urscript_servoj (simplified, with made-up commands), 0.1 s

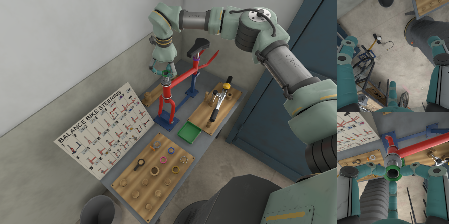R joints 99 47 -104 66 -113 103 -55, 589 -403 370, 0 0 -100, -76 -65 0, 31, tips 0 -24 133, 21 12 132, -20 12 132. L joints 135 58 -106 102 -114 137 -98, 408 349 594, 0 0 -100, 0 -100 0, 142, tips 0 82 147, 71 -41 147, -71 -41 147. Torso joints 481. Base. Camera 246 47 897, 34 -45 -82, -82 -57 -3
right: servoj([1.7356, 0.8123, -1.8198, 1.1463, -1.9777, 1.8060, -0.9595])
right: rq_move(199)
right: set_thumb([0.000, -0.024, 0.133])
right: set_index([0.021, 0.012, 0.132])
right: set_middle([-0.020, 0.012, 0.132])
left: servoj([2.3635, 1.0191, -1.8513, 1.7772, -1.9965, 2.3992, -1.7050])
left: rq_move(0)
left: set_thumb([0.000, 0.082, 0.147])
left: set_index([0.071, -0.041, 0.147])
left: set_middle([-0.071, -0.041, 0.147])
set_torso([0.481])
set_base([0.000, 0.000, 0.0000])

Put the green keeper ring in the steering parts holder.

right: servoj([1.7937, 0.8065, -1.8355, 1.1432, -1.9794, 1.8639, -0.9833])
right: rq_move(225)
right: set_thumb([0.000, -0.012, 0.126])
right: set_index([0.007, 0.004, 0.124])
right: set_middle([-0.007, 0.004, 0.124])
set_base([0.000, 0.000, -0.0002])
